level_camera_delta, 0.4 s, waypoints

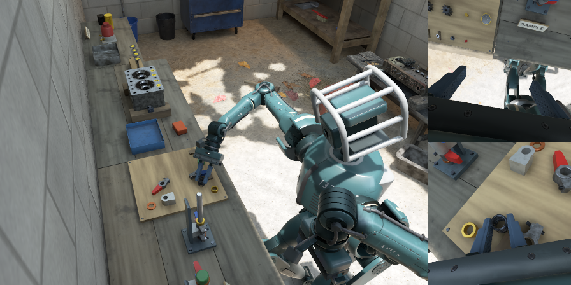R -52 1002 948, -30 70 -64, -90 1 44, 25. L 212 688 382, 0 100 0, -29 0 96, 110. Base. Camera 1844, 0 65 76, 100 0 0

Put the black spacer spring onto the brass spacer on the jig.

R503444483500500500489 L500500500 B500500500
